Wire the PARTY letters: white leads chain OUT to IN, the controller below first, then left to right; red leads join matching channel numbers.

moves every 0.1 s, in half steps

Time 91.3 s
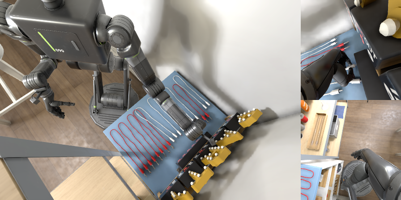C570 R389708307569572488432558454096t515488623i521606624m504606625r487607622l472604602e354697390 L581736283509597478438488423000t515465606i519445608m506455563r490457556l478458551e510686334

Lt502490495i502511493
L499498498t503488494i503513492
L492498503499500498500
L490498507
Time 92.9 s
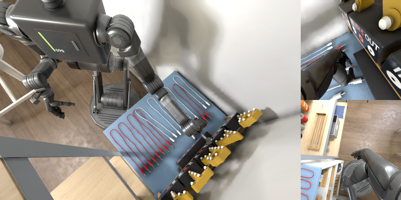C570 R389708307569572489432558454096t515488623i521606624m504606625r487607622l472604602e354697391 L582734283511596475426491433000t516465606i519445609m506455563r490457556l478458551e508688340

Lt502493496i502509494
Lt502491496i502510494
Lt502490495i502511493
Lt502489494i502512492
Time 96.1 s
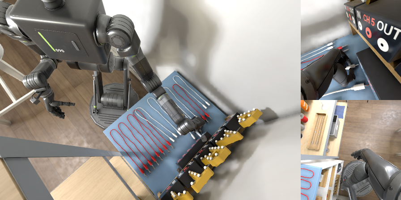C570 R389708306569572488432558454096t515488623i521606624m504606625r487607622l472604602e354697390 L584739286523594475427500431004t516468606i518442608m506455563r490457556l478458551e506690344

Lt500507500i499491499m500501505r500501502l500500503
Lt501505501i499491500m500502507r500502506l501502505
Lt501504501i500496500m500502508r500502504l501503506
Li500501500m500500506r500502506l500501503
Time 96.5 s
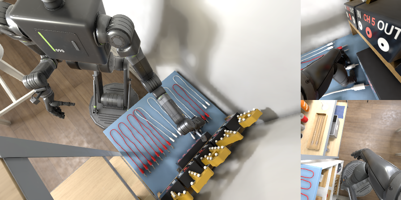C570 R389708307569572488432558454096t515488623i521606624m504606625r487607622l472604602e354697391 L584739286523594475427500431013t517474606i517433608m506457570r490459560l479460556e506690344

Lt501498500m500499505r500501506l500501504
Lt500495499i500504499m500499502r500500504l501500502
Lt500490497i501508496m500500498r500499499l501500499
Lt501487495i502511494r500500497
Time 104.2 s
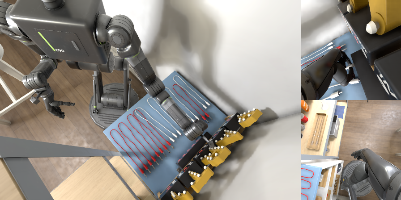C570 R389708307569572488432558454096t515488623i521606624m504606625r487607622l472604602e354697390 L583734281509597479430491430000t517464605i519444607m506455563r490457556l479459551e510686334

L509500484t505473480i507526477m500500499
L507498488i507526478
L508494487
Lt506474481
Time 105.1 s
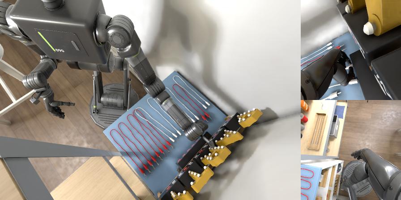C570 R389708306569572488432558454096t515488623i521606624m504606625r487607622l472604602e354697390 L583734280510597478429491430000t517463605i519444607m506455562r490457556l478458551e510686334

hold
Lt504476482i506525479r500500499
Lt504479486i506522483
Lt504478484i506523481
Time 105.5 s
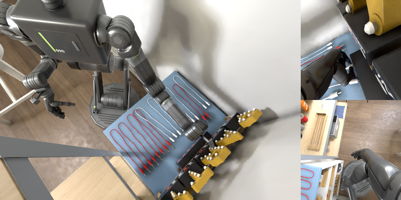C570 R389708306569572488432558454096t515488623i521606624m504606625r487607622l472604602e354697391 L583734280509597478429491430000t518463605i519444607m506455562r490457556l478458551e510686335

L497496499t504476483i506524480
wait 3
Lt502485490i504516489
Lt500497499i500503499
Lt500501500i500499500
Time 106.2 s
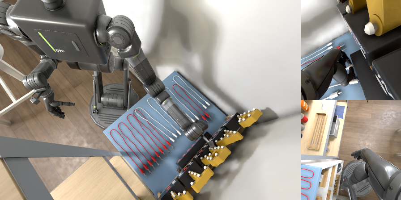C570 R389708306569572489432558454096t515488623i521606624m504606625r487607622l472604602e354697391 L583734280509597478429491430000t518464606i519444608m506455562r490457556l478458550e510686335

Lt500501500i500499500
Lt500502499i500499499
Lt500502499i500498499
Lt500505500i500495499m500501503r500502502l500501502
Li499495500m500502507r500501504l500501503
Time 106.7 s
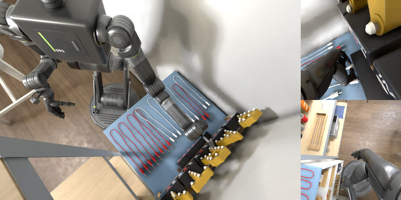C570 R389708306569572489432558454096t515488623i521606624m504606625r487607622l472604602e354697391 L583734281509597478429491430007t518469605i518438607m506456564r490458557l478459551e510686335

Lt499502501i499497501m500501508r500502507l501502506
Lm500501507l500501503
Lm500500505r500500504
Lt500499500m500500502r500500502l500500502
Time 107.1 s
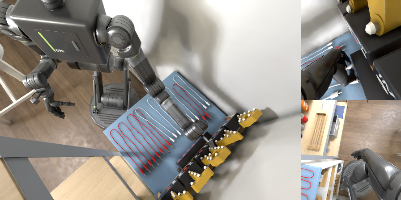C570 R389708306569572489432558454096t515488623i521606624m504606625r487607622l472604602e354697390 L583734281509597478429491430008t517470606i518436608m506457573r490459563l478460555e510686335

L497496499m500499502r500500502
L495490503
L492484506r500500502l500500502
L486476507499498498500r500501501
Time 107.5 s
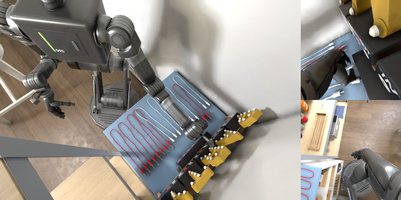C570 R389708306569572489432558454096t515488623i521606624m504606625r487607622l472604602e354697390 L582733281509597478429491430008t517469606i518436608m507456574r490459565l478460558e510687336

L477474506497494492500r500501501
L467484501496490486500l501501501
L459496493494486480500
L454502490492484477500
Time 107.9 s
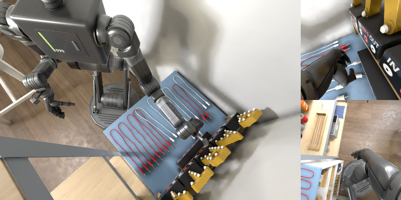C570 R389708307569572488432558454096t515488623i521606624m504606625r487607622l472604602e354697390 L576730281522595476434496425008t518469606i518436608m507456574r490460566l479461559e504690338

L456504488493484478500
L466504492496488483500
L477502494497492488500
hold
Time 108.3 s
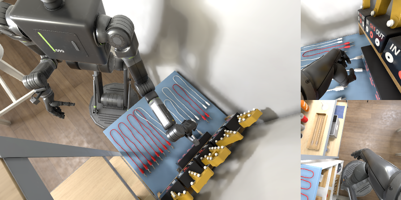C570 R389708306569572489432558454096t515488623i521606624m504606625r487607622l472604602e354697390 L570730280534591474440500420008t518469606i518436608m507456574r490460566l479461559e497693338

hold
hold
L503510491t500501500
L508520483
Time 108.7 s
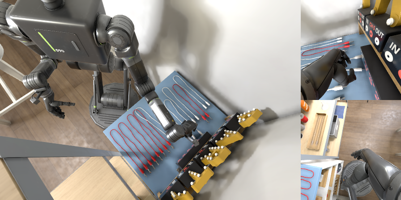C570 R389708307569572488432558454096t515488623i521606624m504606625r487607622l472604602e354697390 L571732279534591475440500420008t517469606i518436608m507456574r490460566l479461559e497693338

L510528479500498500500
L510528479
L503526483
L499520488500502500500
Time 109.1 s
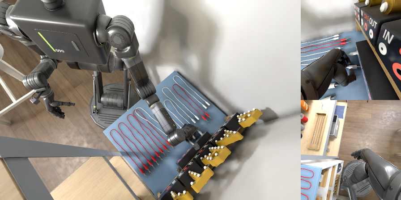C570 R389708306569572489432558454096t515488623i521606624m504606625r487607622l472604602e354697390 L573738276534591475441500419008t517470606i518436608m507456574r490460566l479461559e498691333

L493514490500504500500
L492506488500506500500
L493504493500508500500i500500499
L498502497500506500500
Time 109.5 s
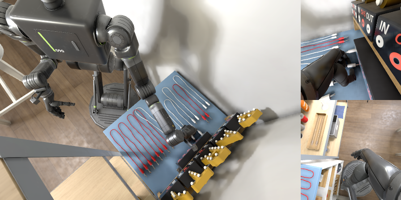C570 R389708306569572489432558454096t515488623i521606624m504606625r487607622l472604602e354697390 L572739274533591474437500422008t518470606i518436607m507456574r490460566l479461559e498691333

L498502501500504500500
hold
hold
Lt499500501
hold
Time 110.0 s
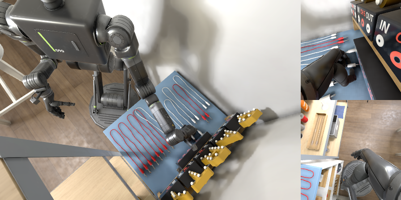C570 R389708306569572489432558454096t515488623i521606624m504606625r487607622l472604602e354697390 L572739274533591473436500423008t518470606i518436607m507456574r490460566l479461559e498691334

L497500499500504500500i500501501
L494500494500514500500
L490500492500524500500
L489500491500534500500
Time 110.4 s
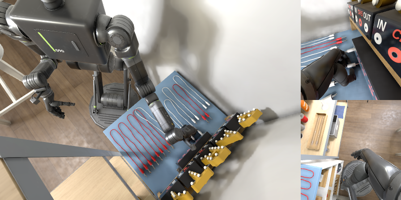C570 R389708306569572489432558454096t515488623i521606624m504606625r487607622l472604602e354697390 L571739274531590471432500427008t518469606i518436608m507456574r490460566l479461559e498692337

L491502494500534500500t499501500e511510545
L497502499500530500500
L501502502500520500500
hold
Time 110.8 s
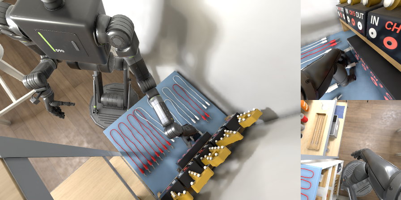C570 R389708307569572488432558454096t515488623i521606624m504606625r487607622l472604602e354697390 L570739273524590465417500444008t517470606i518437608m507456574r490460566l479461559e500693345

Lt500501501i500499500
hold
Lt500501501
Li500499500
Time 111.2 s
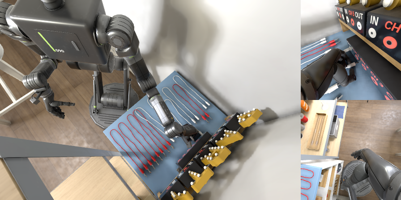C570 R389708306569572488432558454096t515488623i521606624m504606625r487607622l472604602e354697390 L570739273524590464417500445008t517470606i518437608m507456574r490460566l479461559e500693345

hold
Lt500496500i500504500
Lt500495500i500505500
hold
Li501505500
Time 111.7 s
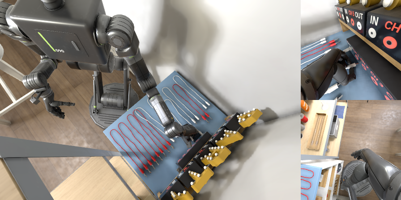C570 R389708306569572488432558454096t515488623i521606624m504606625r487607622l472604602e354697390 L570739273523590464417500445003t518466606i518440608m507456574r490460566l479461559e500693345

Li501505500
Lt500502499i500501499
Lt500497497i500504497m500500498r500499498l500500499
Lt501491495i501508495m500500497r500500497l500500497
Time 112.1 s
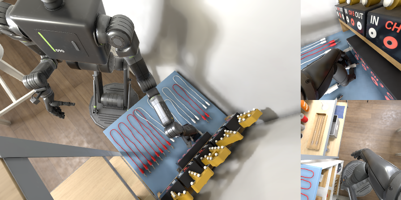C570 R389708307569572488432558454096t515488623i521606624m504606625r487607622l472604602e354697390 L570739273523590464417500445002t518467605i519443607m507456574r490460566l479461559e500693345

Lt501489495i502509495m500500497l501500497
Lt501493497i501506497m500500497r500500497
Lt501496499i501504499m500500497r500500497l501499497
Lt500496499m500500497
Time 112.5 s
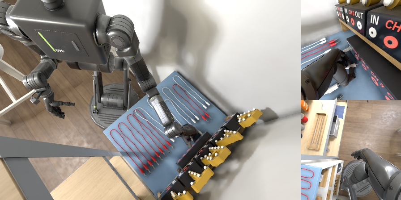C570 R389708307569572489432558454096t515488623i521606624m504606625r487607622l472604602e354697390 L570740273523590464417500445000t518465605i519443607m507456570r491460562l479461556e500693345

Lm500500497r500500497l500500498
Lt501494497i501506497m500500497r499500497l500500498
L496492501t501492496i501508496m500500497l500500498
L495484503t501491496i501509496m500500497r500499498
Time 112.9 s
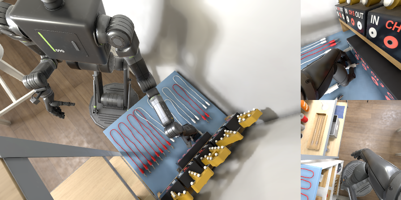C570 R389708306569572488432558454096t515488623i521606624m504606625r487607622l472604602e354697390 L570739273523590464417500444000t518465605i519444607m507456566r490460558l479460553e500694346

L492466510502500499500t501494497i501506497m500500497r500499498l500499498
L491452516t500496498i501504498m500499498
L498436526504496495500r500499499
L511430538506492491500r500498499l500499499
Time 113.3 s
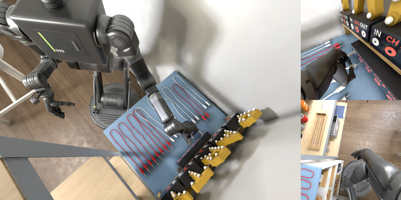C570 R389708306569572488432558454096t515488623i521606624m504606625r487607622l472604602e354697390 L569730277525591466417501444001t518465606i519444607m507455563r490459557l479459551e499694349

L531432547509490489500
L548438550509490489500t501494497i501506497l500499500
L563442551511490488500r499499500e541486518
L571450551510488486500t501496498i501504498e546482518
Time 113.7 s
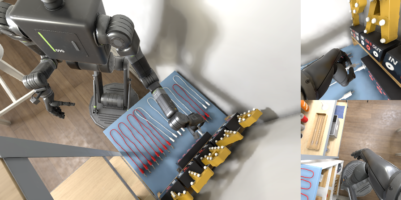C570 R389708307569572489432558454096t515488623i521606624m504606625r487607622l472604602e354697390 L577719286533590472421510439001t518465605i519444607m507455563r490457556l478458551e504693352

L573460552510488486500
L576472555509488489500
L578486556509488489500
L582496558510488486500
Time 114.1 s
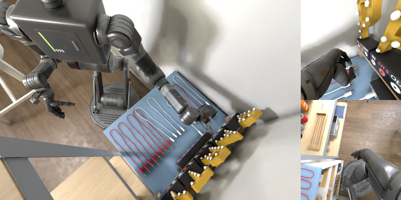C570 R389708306569572488432558454096t515488623i521606624m504606625r487607622l472604602e354697390 L595712299543588483429522433001t518465606i519443608m507455563r490457556l478458551e512689355

L581502559510490486500t500495498i500505497
L578502556511490488500t500494498i500506497e538478513
L571502541508492490500t501492497i501507496
L558500522504494492500t501491496i502508495
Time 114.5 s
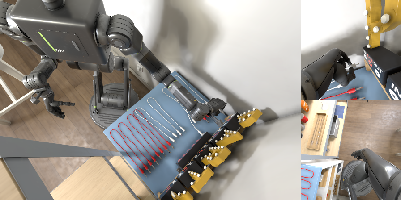C570 R389708307569572489432558454096t515488623i521606624m504606625r487607622l472604602e354697390 L612713311551585492436532431001t518465606i519444607m507455563r490457556l478458551e519685357

L541498507t501490495i502509495
L524496496502498499500t501491495
L510496493t501495498i500506497
Lt501496499i500504498
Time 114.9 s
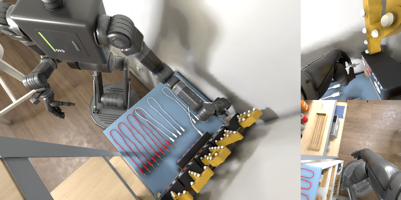C570 R389708306569572488432558454096t515488623i521606624m504606625r487607622l472604602e354697390 L618713311553585494437534430000t518465606i519444607m507455563r490457556l478458551e523683354

hold
Lt501496498
hold
hold
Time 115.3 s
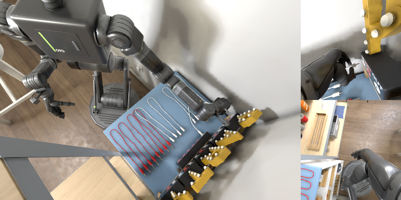C570 R389708307569572488432558454096t515488623i521606624m504606625r487607622l472604602e354697390 L618713311553585494437534430001t519465606i519444608m507455563r490457556l478458551e523683354

hold
L498498497
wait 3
L501496494502504499500
L505496489503508501500
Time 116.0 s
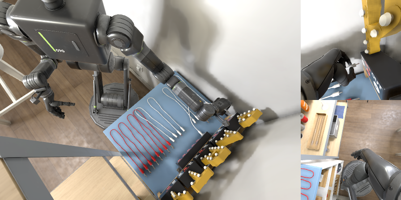C570 R389708306569572489432558454096t515488623i521606624m504606625r487607622l472604602e354697390 L619713311553585494437534430001t519465606i519444608m507455563r490457556l478458551e523682354

L508496487503510501500
L508496487500508500500
L508496490500504500500
L505498489500502500500
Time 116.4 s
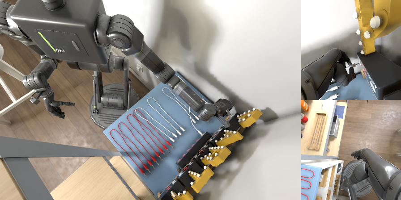C570 R389708306569572488432558454096t515488623i521606624m504606625r487607622l472604602e354697390 L621713309552585491433534434001t519465606i519444608m507455563r490457556l478458551e524681354

hold
hold
L499496498
hold
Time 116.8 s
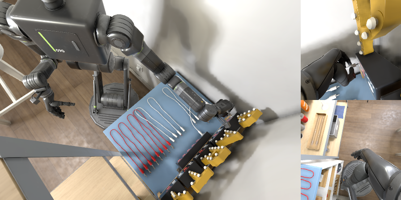C570 R389708306569572488432558454096t515488623i521606624m504606625r487607622l472604602e354697390 L621713308552585491433534434001t519465606i519444608m507455563r490457556l478458551e524681353

hold
L502498496t500492496i501508496m500500501
L504498492t501487493i503512492r500500501
L506496487t501486493i503513492
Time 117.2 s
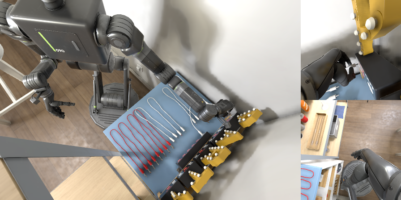C570 R389708307569572489432558454096t515488623i521606624m504606625r487607622l472604602e354697390 L621713308552585491433534434001t518465606i519444607m507455563r490457556l478458551e525681353

L506494484t502484491i503515490r500500499
L508496483t503481488i504518487m500500499r500500499
L505498482t504478486i505520485
L506500484t504476484i505523482
